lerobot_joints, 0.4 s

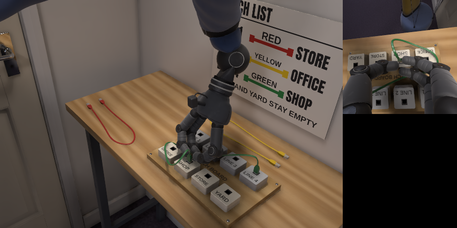R joints -26 119 -13 98 -67 42 58, 432 -728 52, -39 27 -88, 73 67 -11, 2, tips 0 -14 159, 15 13 161, -15 8 159. Torso joints 655. Base. Camera -202 -790 605, 82 15 -55, 19 -98 1
{"j1.pos": -25.6, "j2.pos": 119.4, "j3.pos": -12.7, "j4.pos": 98.3, "j5.pos": -67.1, "j6.pos": 42.1, "j7.pos": 58.1, "grip.pos": 1, "thumb_x.pos": 0.0, "thumb_y.pos": -13.6, "thumb_z.pos": 158.8, "index_x.pos": 15.2, "index_y.pos": 13.5, "index_z.pos": 160.5, "middle_x.pos": -15.2, "middle_y.pos": 8.5, "middle_z.pos": 159.2, "t1.pos": 654.9, "forward.pos": 0.0, "left.pos": 0.0, "turn_left.pos": 0.0}

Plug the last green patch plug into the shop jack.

{"j1.pos": -25.6, "j2.pos": 119.4, "j3.pos": -12.7, "j4.pos": 98.4, "j5.pos": -67.1, "j6.pos": 42.1, "j7.pos": 58.1, "grip.pos": 0, "thumb_x.pos": 0.0, "thumb_y.pos": -0.8, "thumb_z.pos": 150.0, "index_x.pos": 15.2, "index_y.pos": -1.0, "index_z.pos": 153.6, "middle_x.pos": -15.2, "middle_y.pos": 0.2, "middle_z.pos": 154.1, "t1.pos": 654.9, "forward.pos": 0.0, "left.pos": 0.0, "turn_left.pos": 0.0}
